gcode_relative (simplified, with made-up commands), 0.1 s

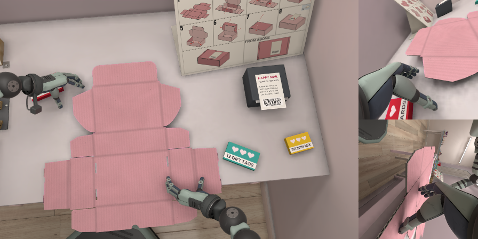R 460 -191 811, 64 35 -68, -44 90 4, 81, tips 11 -12 103, 17 90 104, 3 90 105, -11 90 102. L 599 244 828, -12 -28 -95, -93 38 0, 80, tips 13 7 104, 18 -86 105, 3 -86 105, -10 -86 102. Base. Camera 387 -186 1785, 25 8 -97, 32 -95 1

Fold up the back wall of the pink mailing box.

T1 G91 G1 X0.0 Y0.0 Z0.0 A0.0 B0.0 C0.0 S74.3
T2 G91 G1 X0.0 Y0.0 Z0.0 A0.0 B0.0 C0.0 S79.6
